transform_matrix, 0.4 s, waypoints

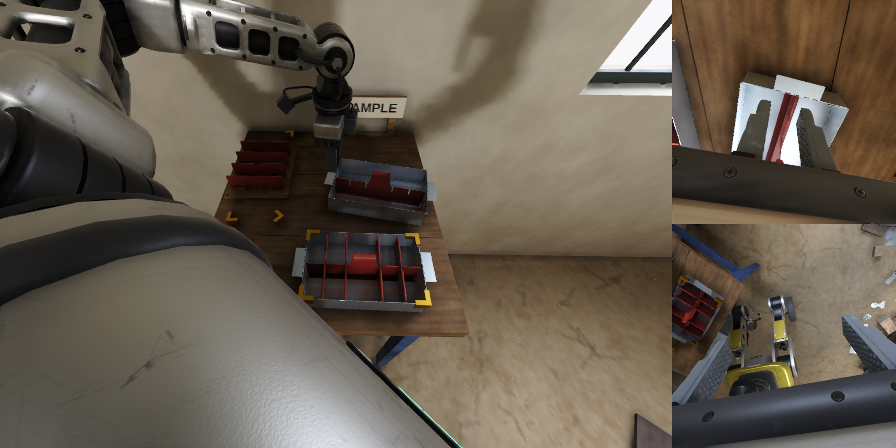R 338 -208 458, 0 0 -100, 0 -100 0, 110. L 412 345 106, 1 -1 -100, 85 52 0, 28. Base. Head 42 54. Camera 94 49 464, 44 40 -81, 67 -74 0
right matrix: 1.000 0.000 -0.001 0.338 0.000 -1.000 0.002 -0.208 -0.001 -0.002 -1.000 0.458; gripper: 0.110
left matrix: -0.523 0.853 0.007 0.412 0.853 0.523 -0.008 0.345 -0.011 0.002 -1.000 0.106; gripper: 0.028
base: 0.000 0.000 0.000
head: 0.738 0.938

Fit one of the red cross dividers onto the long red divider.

right matrix: 1.000 -0.001 0.000 0.338 -0.001 -1.000 0.001 -0.208 0.000 -0.001 -1.000 0.459
left matrix: -0.661 0.750 0.006 0.313 0.750 0.661 -0.001 0.468 -0.005 0.003 -1.000 0.089
